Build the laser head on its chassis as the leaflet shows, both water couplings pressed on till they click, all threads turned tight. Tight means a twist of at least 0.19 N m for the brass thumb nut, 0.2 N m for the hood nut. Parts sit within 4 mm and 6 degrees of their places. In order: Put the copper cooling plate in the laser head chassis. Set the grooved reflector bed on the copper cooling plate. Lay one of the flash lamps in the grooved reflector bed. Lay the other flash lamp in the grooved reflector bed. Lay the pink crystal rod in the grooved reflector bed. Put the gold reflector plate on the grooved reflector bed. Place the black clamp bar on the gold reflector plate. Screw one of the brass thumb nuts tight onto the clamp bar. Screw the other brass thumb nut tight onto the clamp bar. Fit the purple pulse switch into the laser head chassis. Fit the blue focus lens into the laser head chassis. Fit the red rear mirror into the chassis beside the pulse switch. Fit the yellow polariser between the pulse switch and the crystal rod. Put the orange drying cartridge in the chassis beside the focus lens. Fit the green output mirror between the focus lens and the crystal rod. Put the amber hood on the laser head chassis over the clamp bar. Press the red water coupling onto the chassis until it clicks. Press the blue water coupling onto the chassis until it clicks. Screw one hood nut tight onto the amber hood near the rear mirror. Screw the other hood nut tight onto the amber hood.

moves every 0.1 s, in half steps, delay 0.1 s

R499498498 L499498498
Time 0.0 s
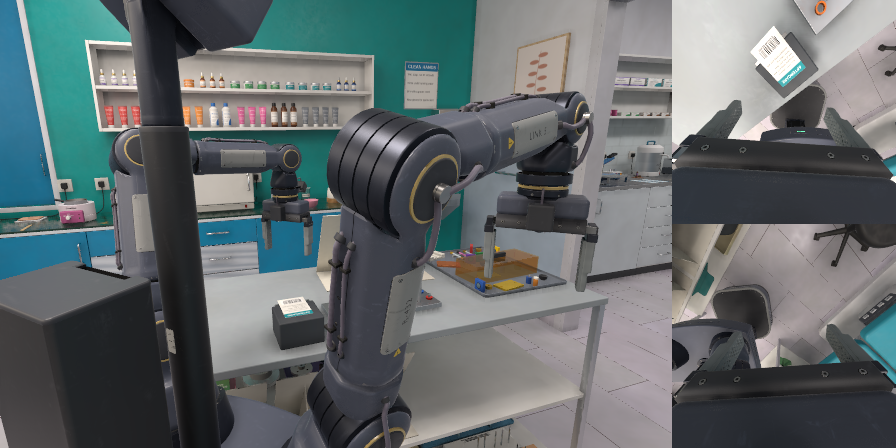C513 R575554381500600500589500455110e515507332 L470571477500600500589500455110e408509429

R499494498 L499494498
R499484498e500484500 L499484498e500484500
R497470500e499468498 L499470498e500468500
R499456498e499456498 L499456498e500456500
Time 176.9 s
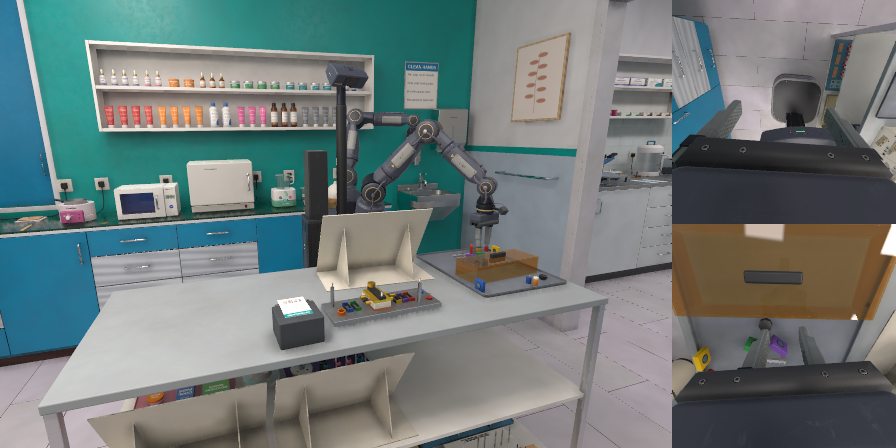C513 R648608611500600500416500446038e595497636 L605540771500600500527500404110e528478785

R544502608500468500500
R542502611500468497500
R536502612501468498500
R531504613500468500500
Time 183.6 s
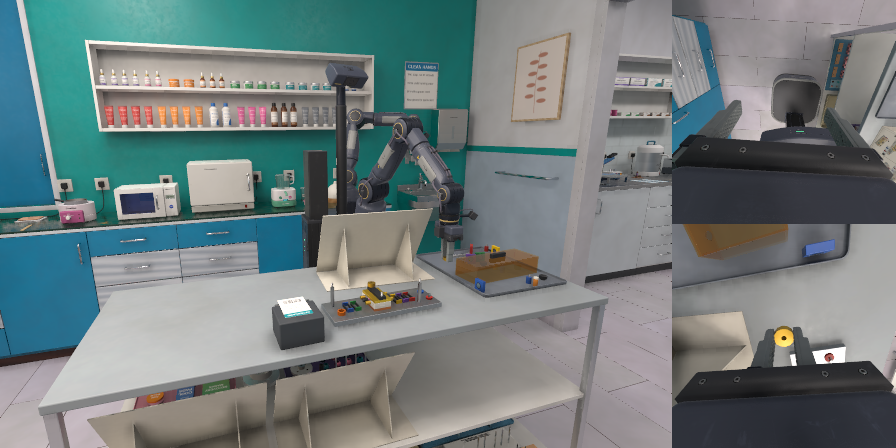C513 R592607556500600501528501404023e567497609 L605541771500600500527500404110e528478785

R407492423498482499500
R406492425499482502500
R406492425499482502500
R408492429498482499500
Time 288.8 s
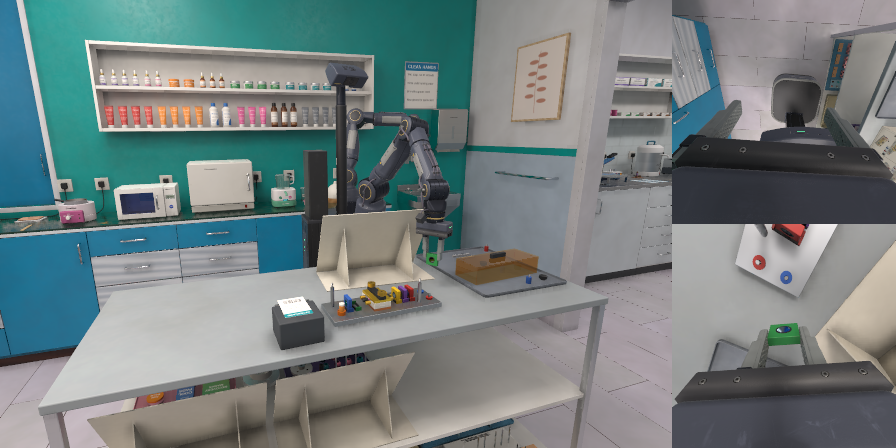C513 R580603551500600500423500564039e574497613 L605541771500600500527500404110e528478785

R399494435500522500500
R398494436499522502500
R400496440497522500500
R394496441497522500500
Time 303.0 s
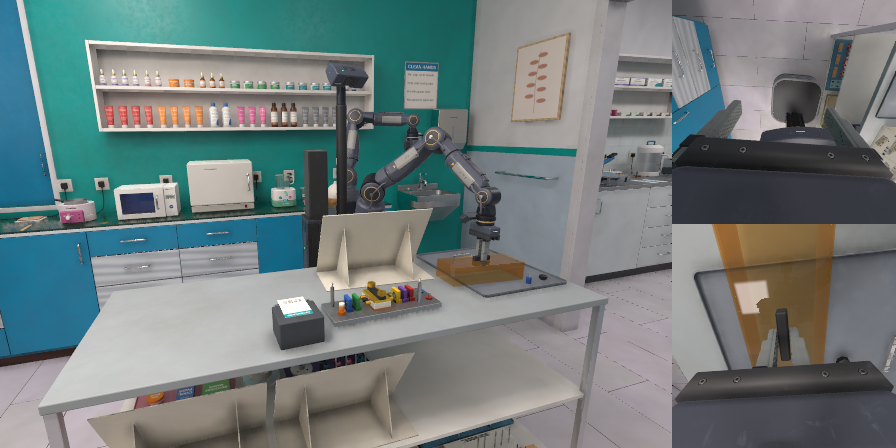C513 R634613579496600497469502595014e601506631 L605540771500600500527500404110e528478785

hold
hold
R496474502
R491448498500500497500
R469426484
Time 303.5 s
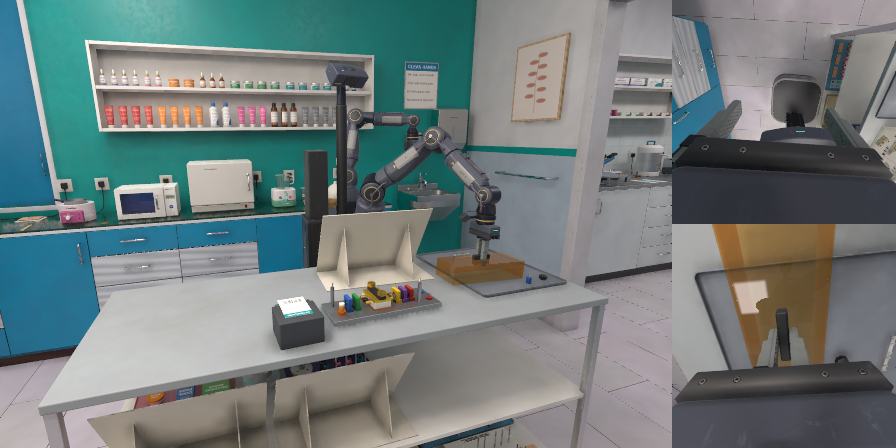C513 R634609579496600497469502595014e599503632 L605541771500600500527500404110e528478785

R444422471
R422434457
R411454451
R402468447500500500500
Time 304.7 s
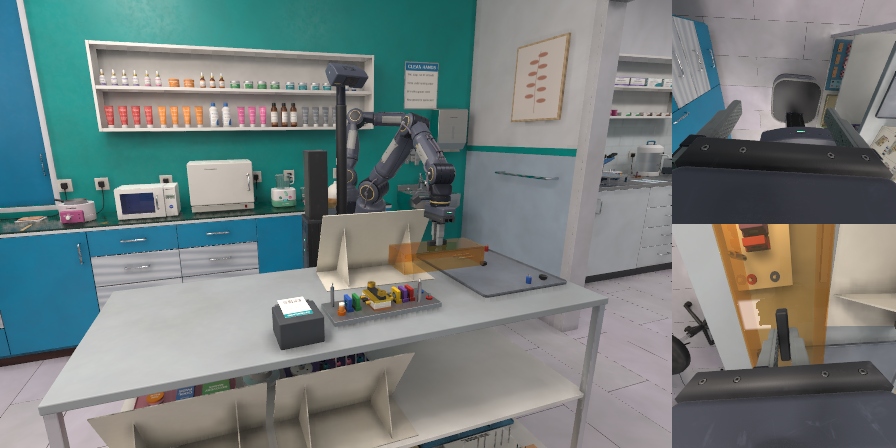C513 R580589548498600498468501595014e575494618 L605541771500600500527500404110e528478785

R399478447500500500500
R399480447
R402480447501500498500
R401480446
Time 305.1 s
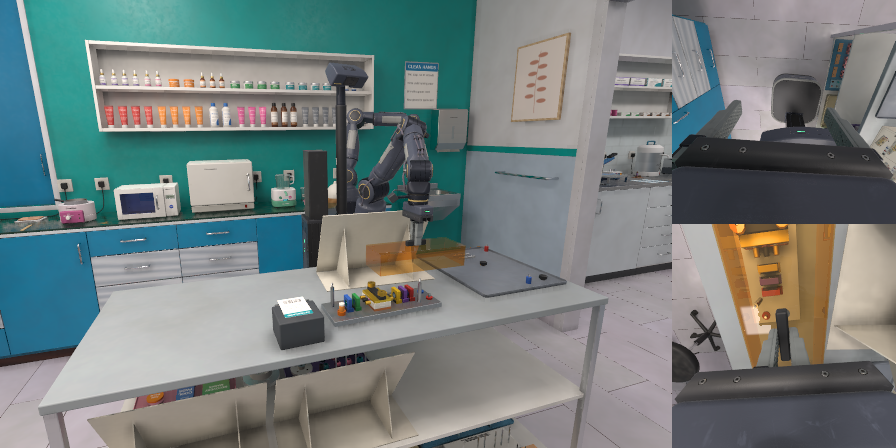C513 R560585537499600499468500595014e571498609 L605540771500600500527500404110e528478785

R401480446498498499500
R401482449
R404488451
R419508457500500500500
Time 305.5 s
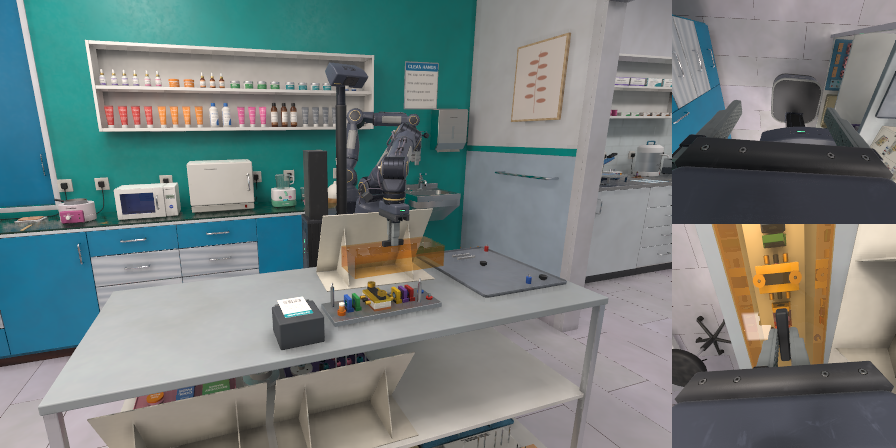C513 R542583527500600499466501594014e565503601 L605540771500600500527500404110e528478785

R438526466
R466536482
R486532495
R499518502
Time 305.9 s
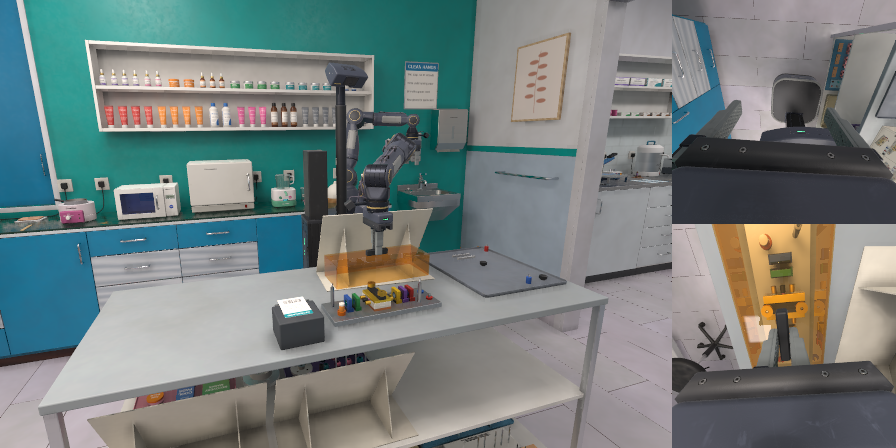C513 R532589521500600499466501594014e559512593 L604540771500600500527500404110e528478785

hold
R498496503
R498496503501500498500
hold
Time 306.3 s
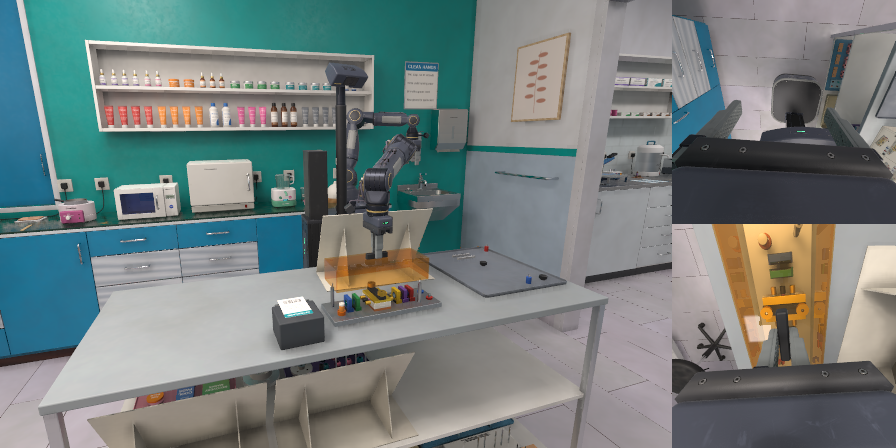C513 R532590521500600499466501594014e559513592 L605540771500600500527500404110e528478785

hold
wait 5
R500500503499498502500
R500504503
R502516501
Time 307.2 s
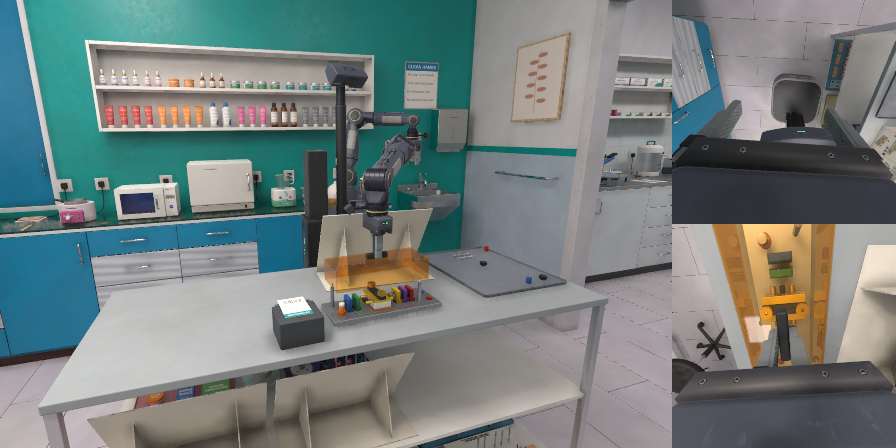C513 R532591521500600499466501594014e559513592 L604540771500600500527500404110e528478785

R500528503
R500536503
R499536502
R499536502
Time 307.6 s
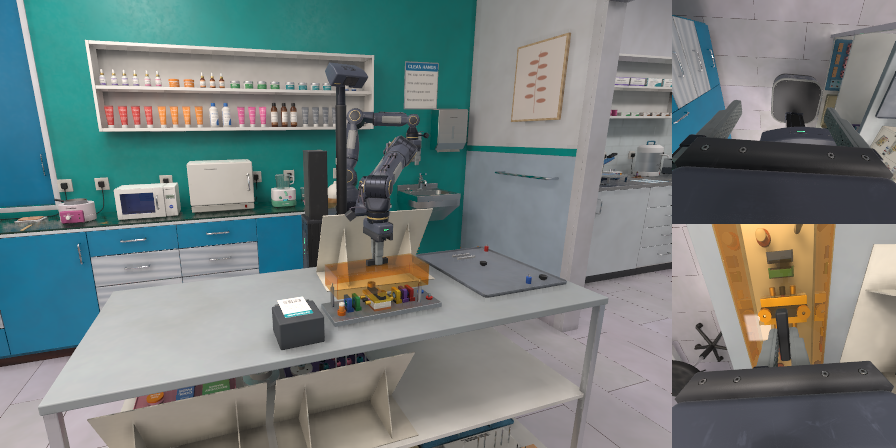C513 R532597521500600499466501594014e560516591 L605540771500600500527500404110e528478785

R498536503
R499530502
R499526502
R499514502
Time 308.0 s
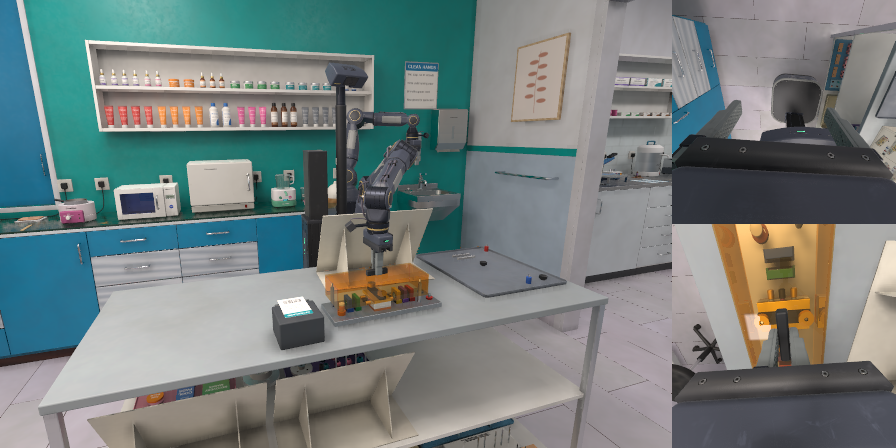C513 R532605521500600499466500594014e560519589 L605540771500600500527500404110e528478785

hold
hold
hold
R499498502502500501500
R497500500
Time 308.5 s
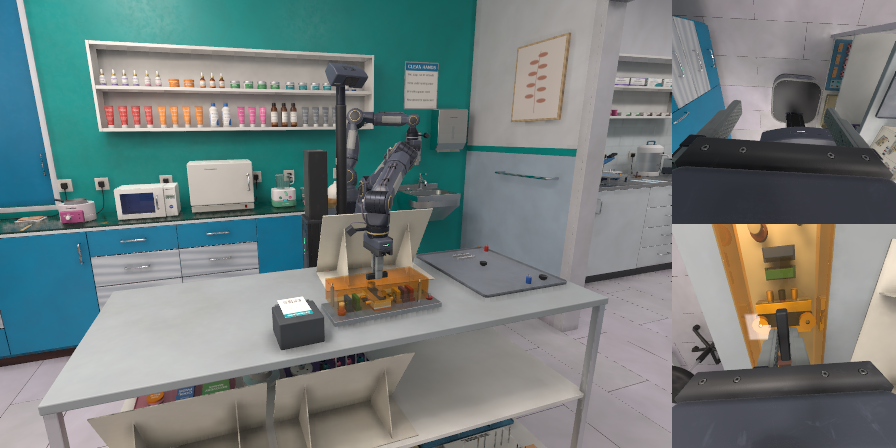C513 R532607521500600500466500594014e560520589 L605540771500600500527500404110e528478785

R497502500
R499502502
R499502502
R499504502
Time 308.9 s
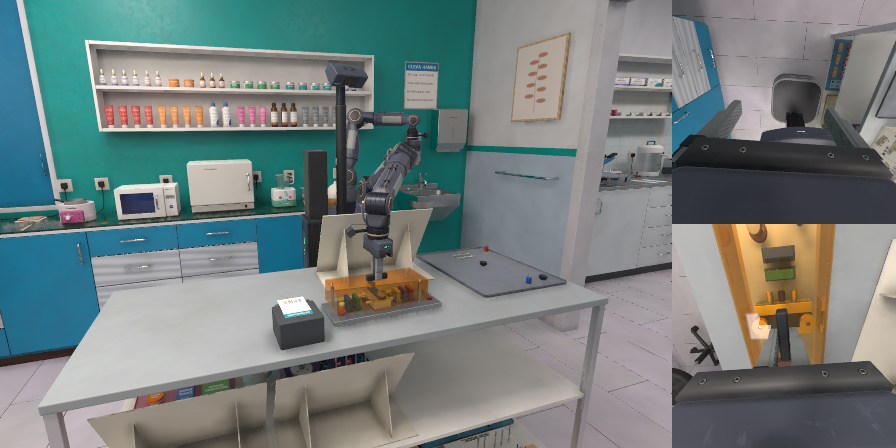C513 R532608521499600500466500594014e560521588 L605540771500600500527500404110e528478785

R499506502
R499508502
R499508502
R499506502
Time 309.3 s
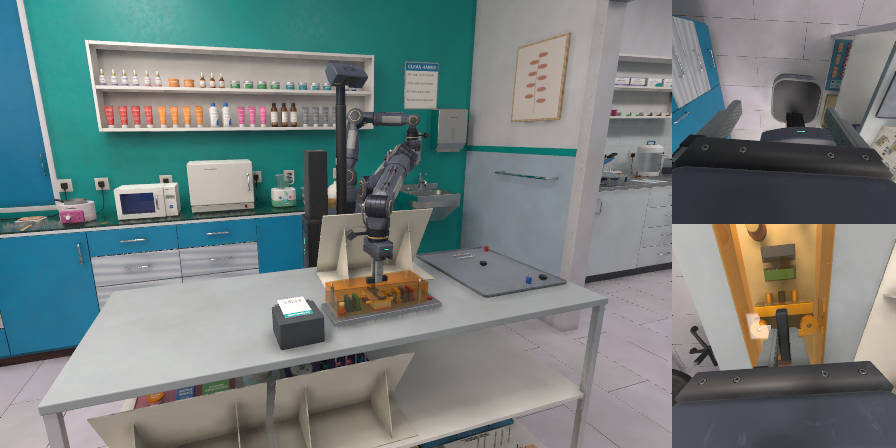C513 R532611521499600500466500594014e560522588 L605540771500600500527500404110e528478785

R499502502
hold
hold
R498500503500500500510
hold
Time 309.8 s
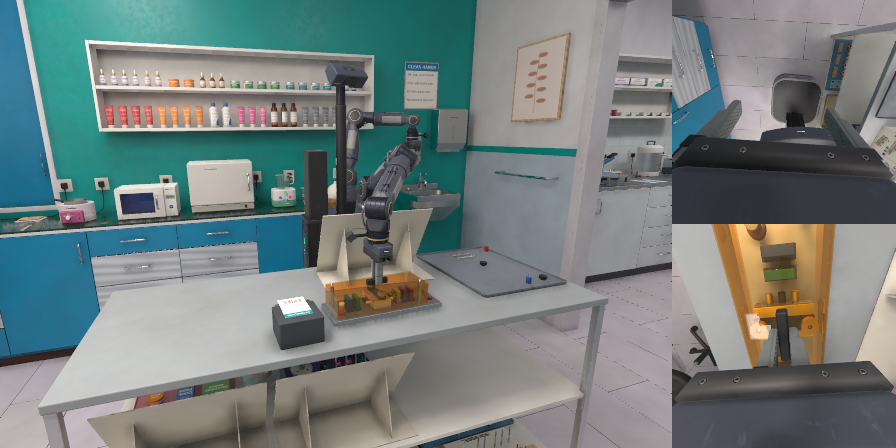C513 R532611521500600500466500594014e560522588 L605540771500600500527500404110e528478785

hold
R499498502
hold
hold
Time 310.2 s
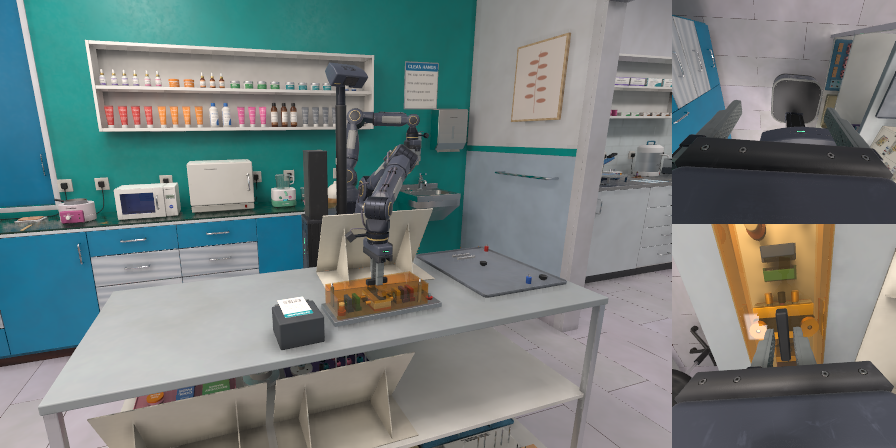C513 R532611521499600500466500594024e560522588 L605540771500600500527500404110e528478785

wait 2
R500470503
R510442507500498500508
R541436525499496502500
R574456545500494500500
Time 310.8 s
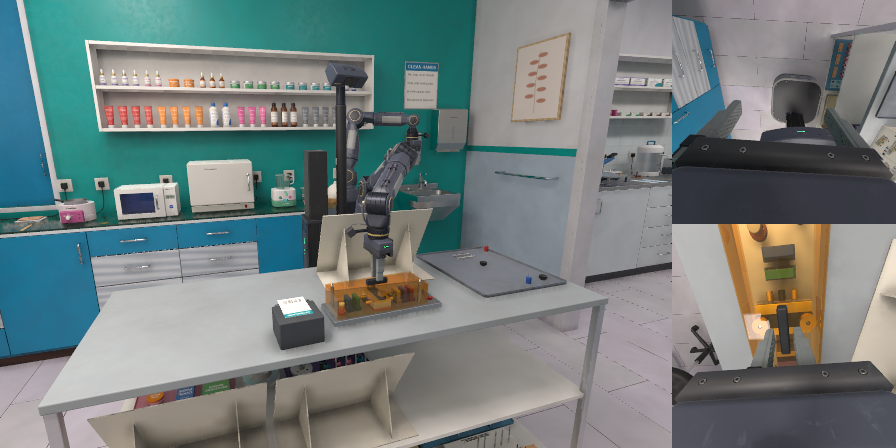C513 R533604522499600500465500594024e562516591 L604540771500600500527500404110e528478785

R594478558500492500500
R595496561500492500500
R597504565500492500500
R597506567500492500500
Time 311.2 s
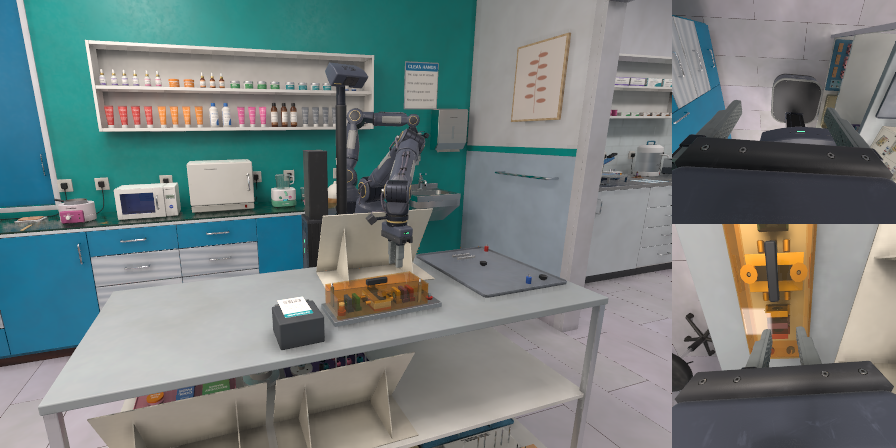C513 R552601533499600499460500592032e571505602 L605540771500600500527500404110e528478785

R595504571500492500500
R592504571501492498500
R591504573503492500500
R591506575503492500500
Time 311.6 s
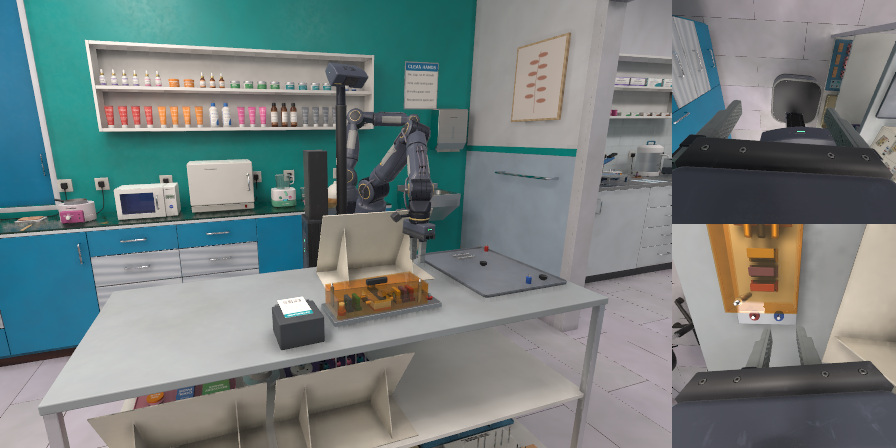C513 R570602545499600499455500589032e575499611 L605541771500600500527500404110e528478785

R588506576500492500500
R585504576498492499500
R586504579500492500500
R585504581501492498500
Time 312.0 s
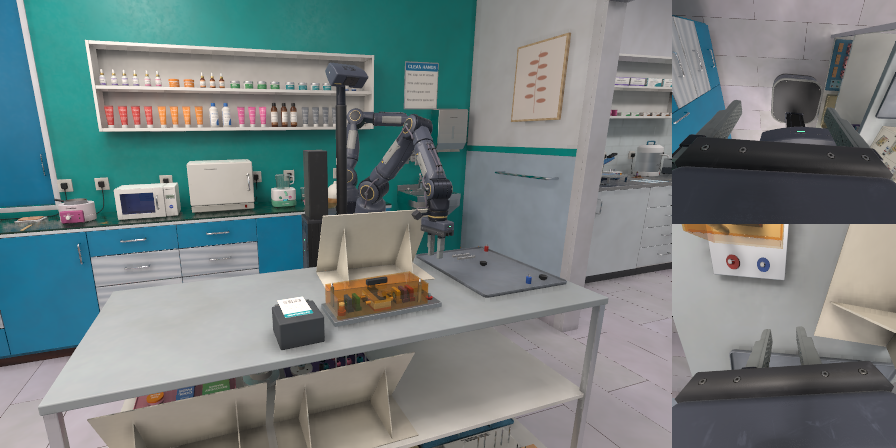C513 R591604563499600499449500586032e580493622 L605541771500600500527500404110e528478785

R582504581501492498500
R582504584501492498500
R580506587500492500500
R578506586500492500500
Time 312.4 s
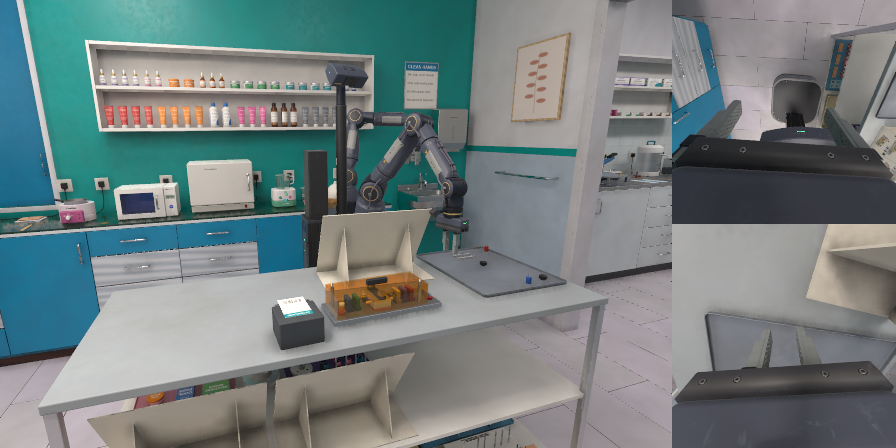C513 R608605579499600500445500583032e584491630 L605541771500600500527500404110e528478785

R579504589500492500500
R575504586500492500500
R574506588501492498500
R575506591501492498500
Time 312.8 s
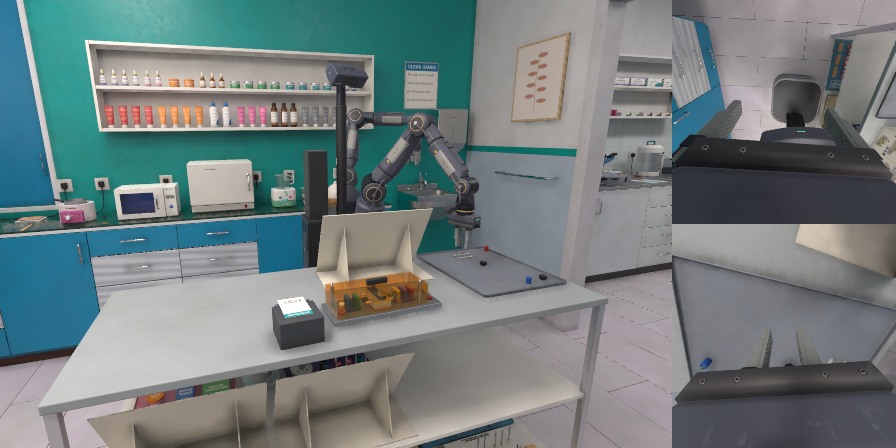C513 R623606595499600499441500581032e588491637 L605541771500600500527500404110e528478785

R573504592501492498500
R572504594500492500500
R571506593500492500500
R569506591500492500500
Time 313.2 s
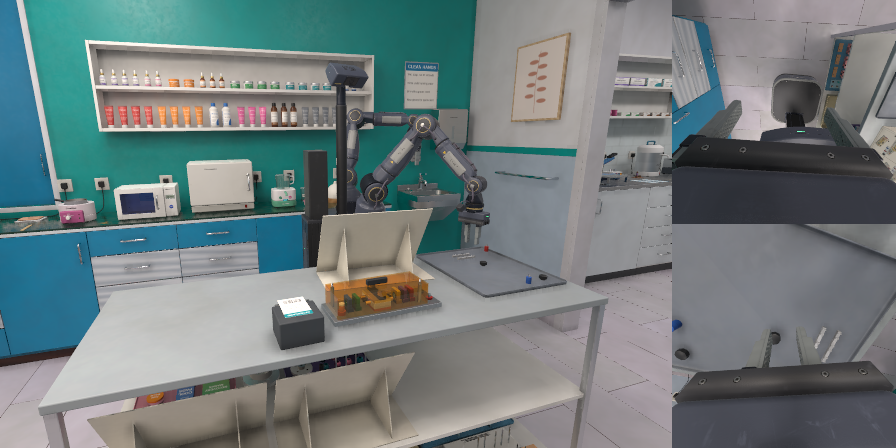C513 R638608614499600499436500577032e594493647 L605541771500600500527500404110e528478785

R567506595501492498500
R567504597501492498500
R567504597500492500500
R565506593498494499500
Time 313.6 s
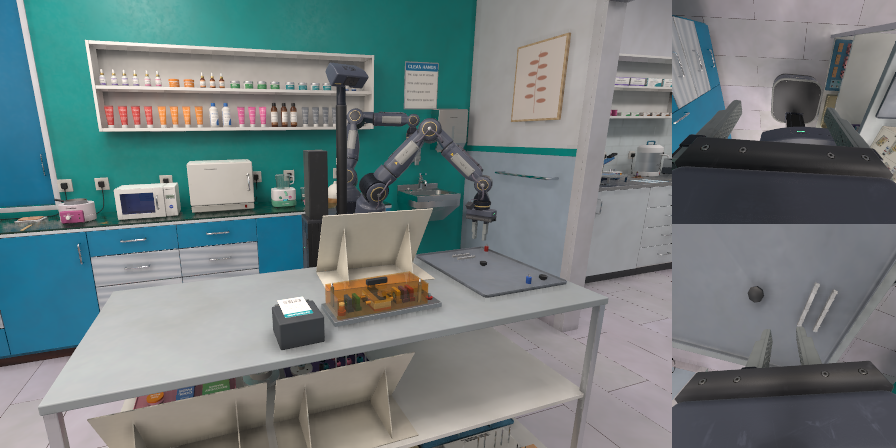C513 R653609633499600500432500573032e601497657 L605541771500600500527500404110e527478785

R563508597501492498500
R561510595501492498500
R554522585500492500500
R545536573500494500500
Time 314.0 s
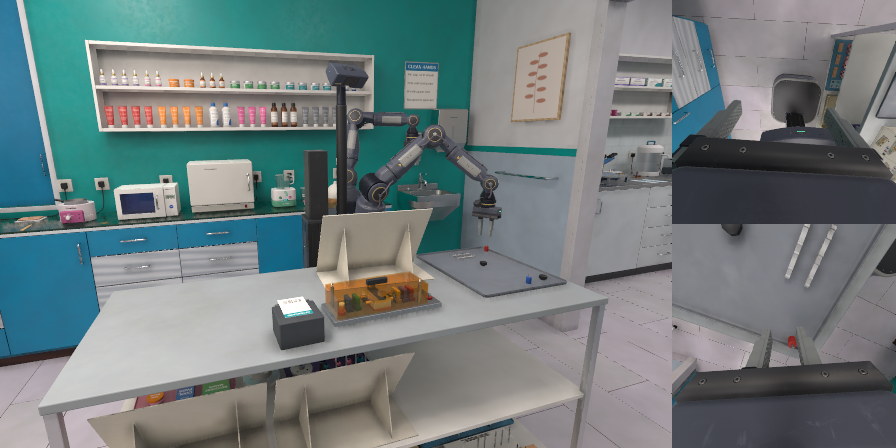C513 R668611655499600499428500569032e608506670 L605541771500600500527500404110e527478785

R528544546501496498500
R511542518
R500528503501498498500
hold
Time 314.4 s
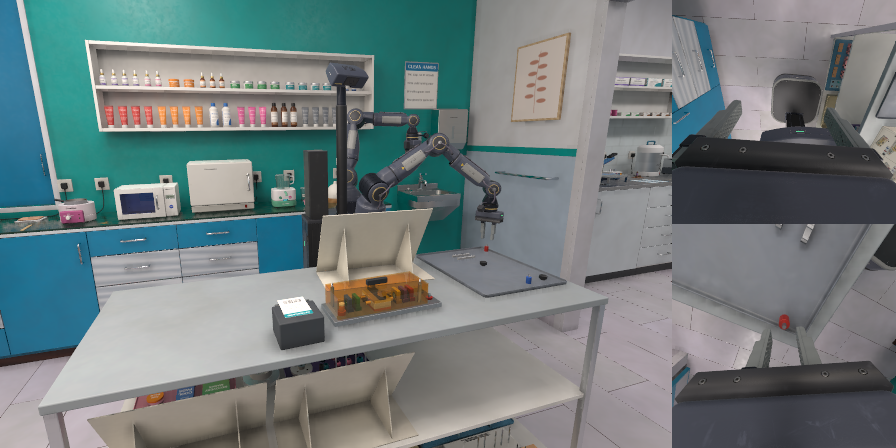C513 R673620663499600499426500567032e613513673 L605541771500600500527500404110e527478785

hold
hold
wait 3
R497498498
hold
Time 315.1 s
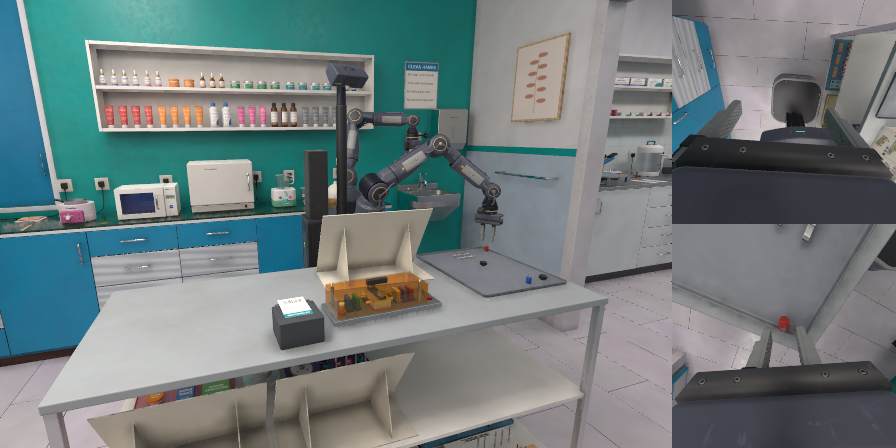C513 R673621663500600500425500567032e613513673 L605541771500600500527500404110e527478785

hold
hold
R500510500498500499496
R499522502
R499530502
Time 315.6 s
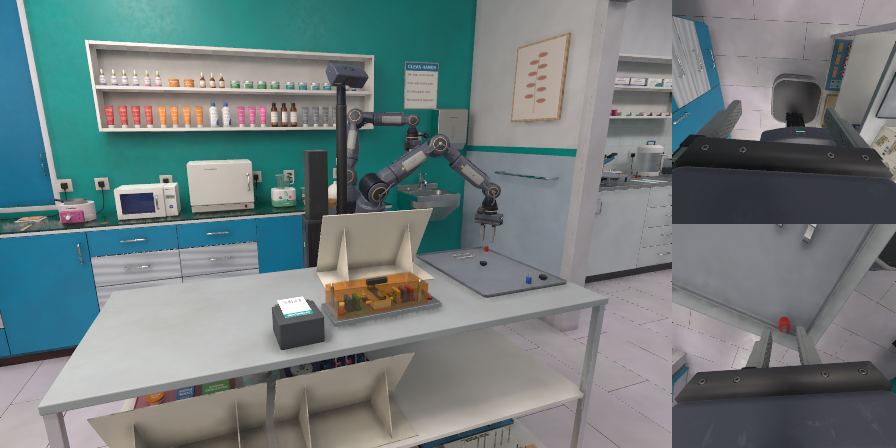C513 R673621663500600499425500567032e613513673 L605541771500600500527500404110e527478785

R499532502
R500528500
R497522500
R498510499
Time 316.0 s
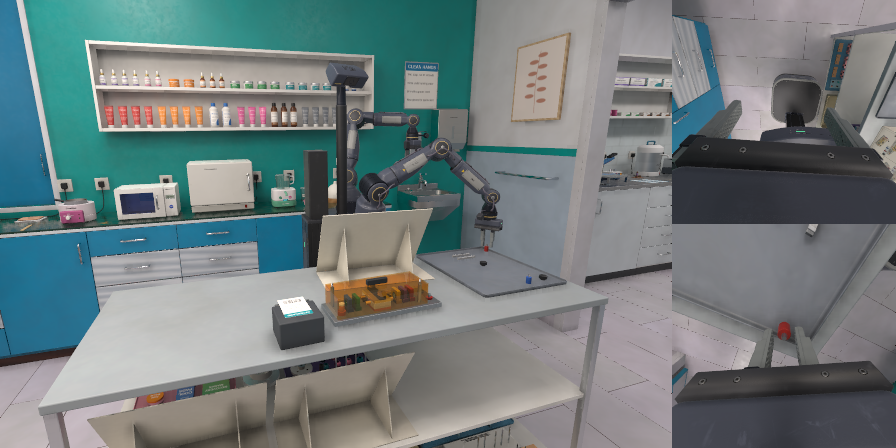C513 R673628663500600499425501567028e615518674 L605541771500600500527500404110e527478785

hold
hold
R497498500500500500481
hold
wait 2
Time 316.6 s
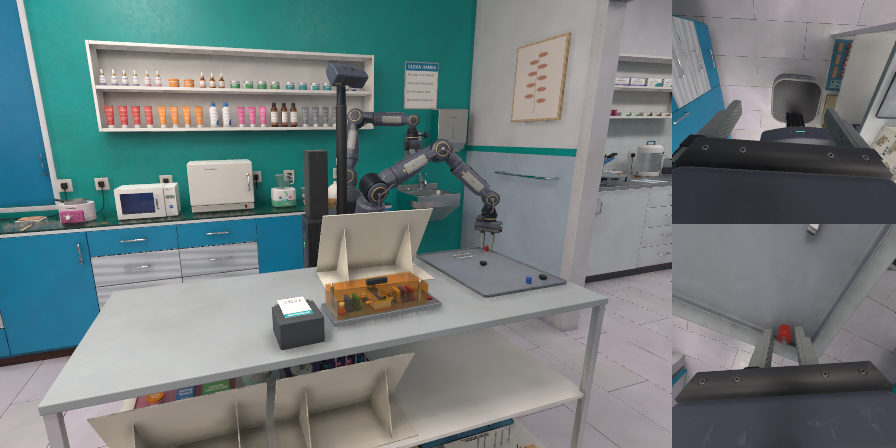C513 R673629663500600499425501567027e616518674 L605541771500600500527500404110e527478785

hold
hold
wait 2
R497472498
R490448490
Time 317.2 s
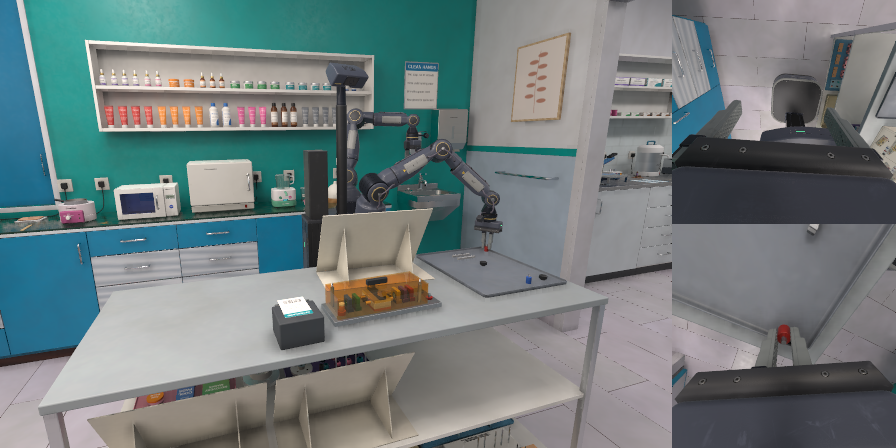C513 R673629663500600499425500567016e615517674 L605541771500600500527500404110e527478785

R470438463500502500500
R449448432500504500500
R434466411500506500500
R431484406
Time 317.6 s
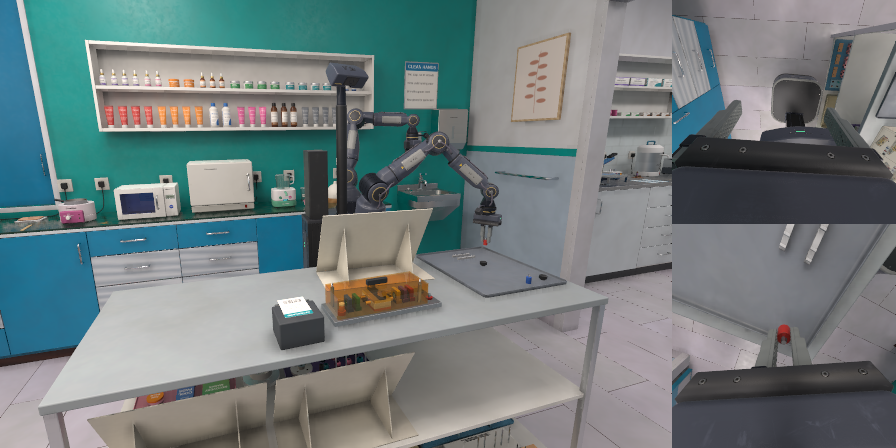C513 R668619656500600499426501568016e610508670 L605541771500600500527500404110e527478785

R427492403502504501500
R428492406502504501500
R428492406500506500500
R429492405
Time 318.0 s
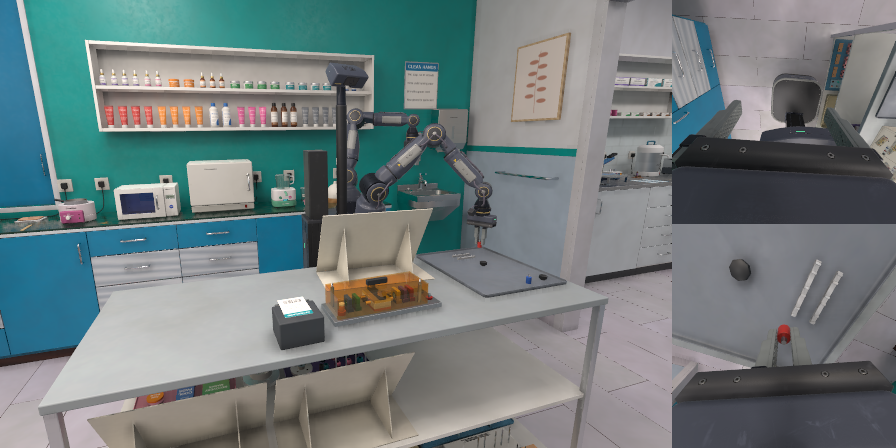C513 R652617634500600500429500570016e603499655 L605541771500600500527500404110e527478785

R431492406500504500500
R429492405500506500500
R429492405
R429492407499504502500
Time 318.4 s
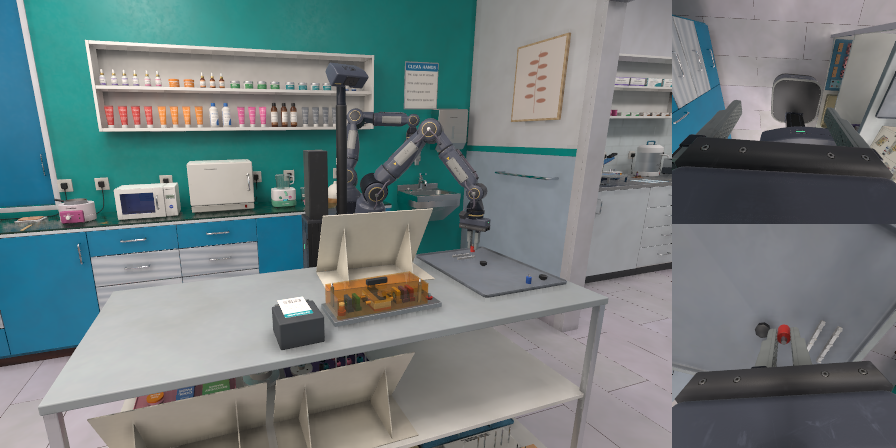C513 R637615614501600500431500573016e596496643 L605541771500600500527500404110e527478785

R429492407499504502500
R429494407500506500500
R428494406500506500500
R428492406
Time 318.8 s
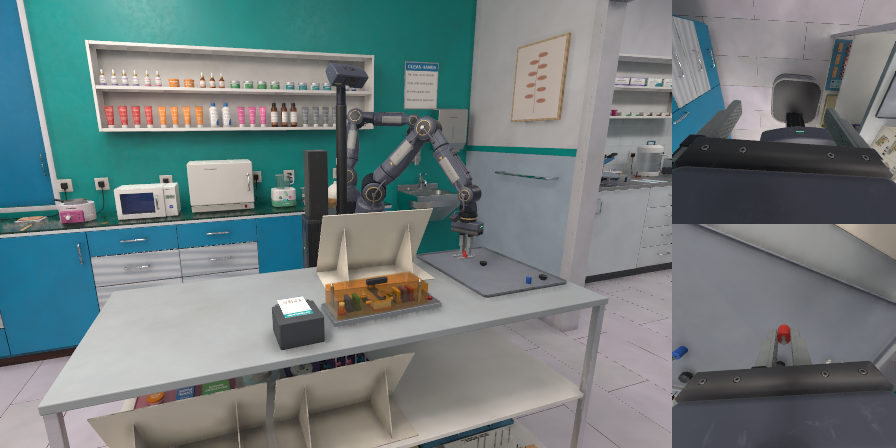C513 R625614597500600500433500575016e592495635 L605541771500600500527500404110e528478785

R428492406500504500500
R431490406498504499500
R429492407499504502500
R429492405499504502500
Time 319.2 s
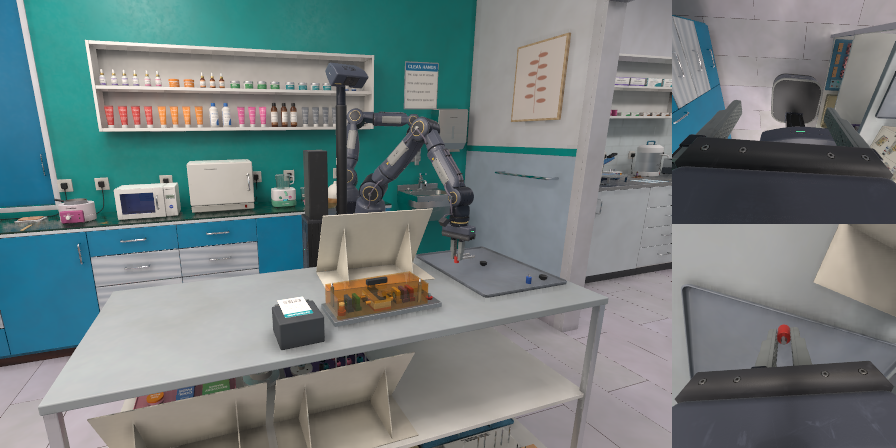C513 R609613575500600500436500577016e586497623 L605540771500600500527500404110e528478785

R429494405500506500500
R428492406
R428492409498504499500
R428492406498506499500
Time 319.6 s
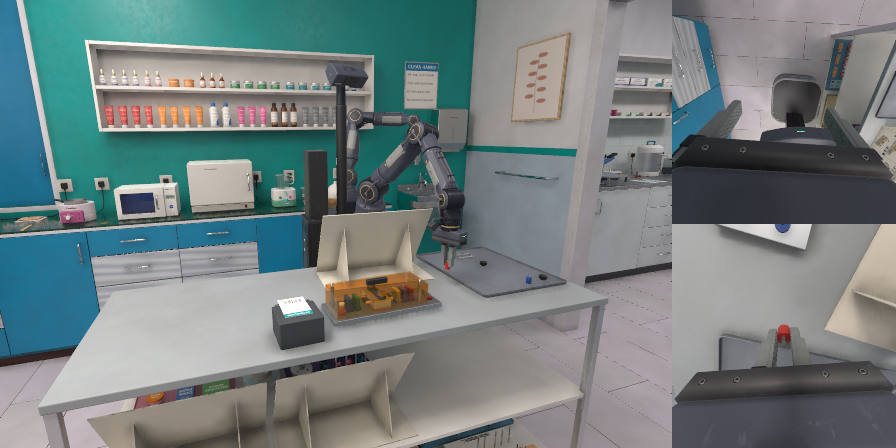C513 R594612555500600500438500579016e583503612 L605540771500600500527500404110e528478785

R429494407
R429500407500504500500
R440516423500504500500
R453534440500504500500
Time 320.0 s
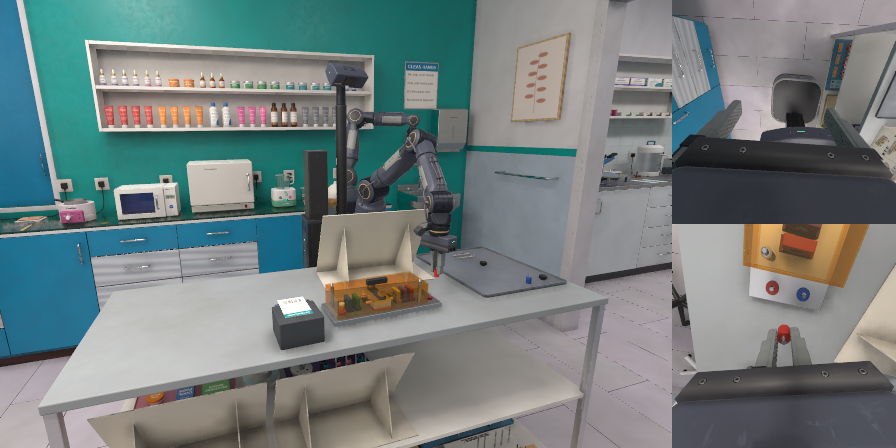C513 R580612536500600500441500581016e578513601 L605540771500600500527500404110e528478785

R471542466
R488538489
R497520500
hold
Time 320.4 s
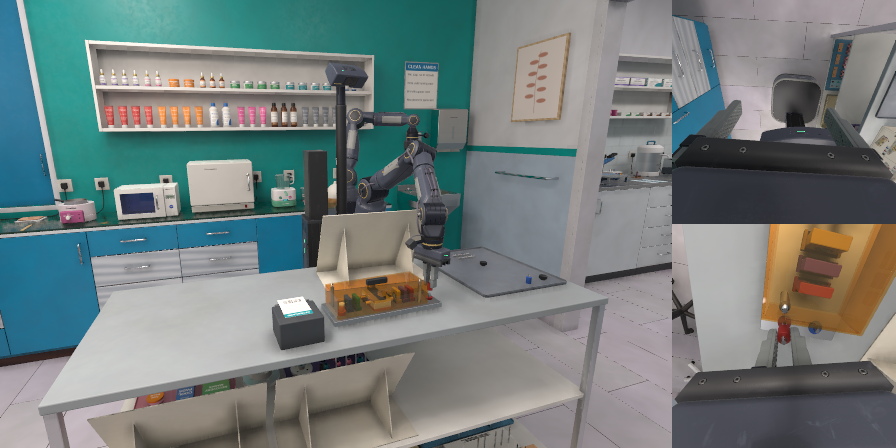C513 R575620529500600501442500582016e577519596 L605540771500600500527500404110e528478785

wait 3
R499498502
hold
hold
R498500503
R498502503497500500500
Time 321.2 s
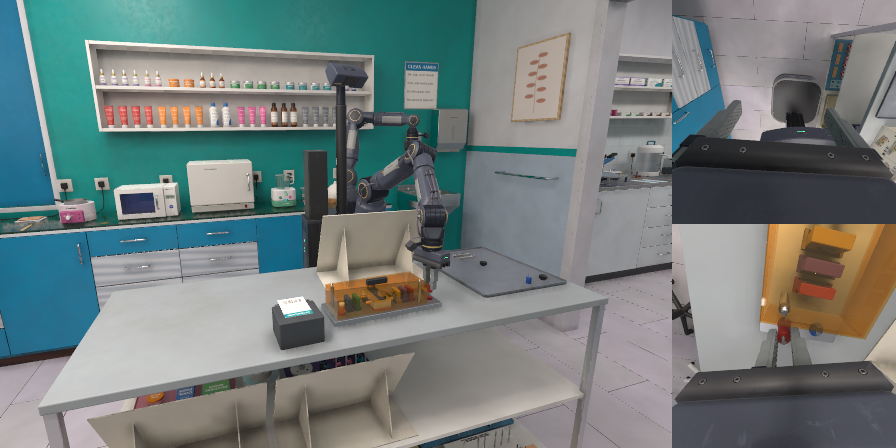C513 R575620530500600500442500582016e577519596 L605540771500600500527500404110e528478785

R499502504
R499502502
R497504500
R497506500
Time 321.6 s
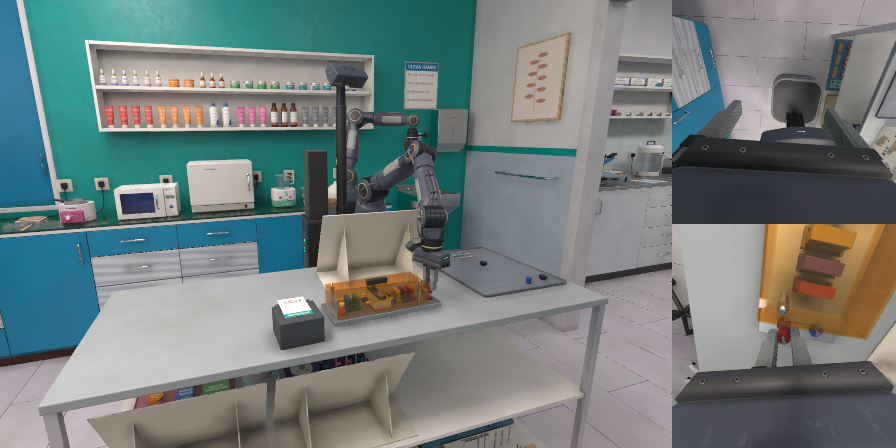C513 R575621530500600499442500582016e578519596 L605541771500600500527500404110e528478785

R499506502
R499508502
R499510502
R499512502
